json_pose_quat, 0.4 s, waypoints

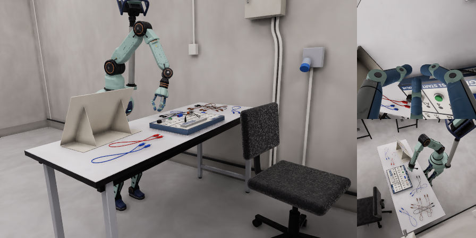R 403 0 841, -4 -39 -92, 86 45 -23, 18, tips 0 -17 146, 14 8 146, -15 9 147. Base. Camera 1603 -1239 1174, -62 75 -23, 78 63 -3
{"arm": {"position": [0.403, 0.000, 0.841], "rotation": [0.081, 0.491, 0.848, -0.183], "gripper": 0.018, "thumb": [0.000, -0.017, 0.146], "index": [0.014, 0.008, 0.146], "middle": [-0.015, 0.009, 0.147]}, "base": [0.000, 0.000, 0.000]}

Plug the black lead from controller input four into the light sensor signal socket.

{"arm": {"position": [0.406, 0.009, 0.841], "rotation": [0.138, 0.270, 0.916, -0.263], "index": [0.015, 0.008, 0.146]}}
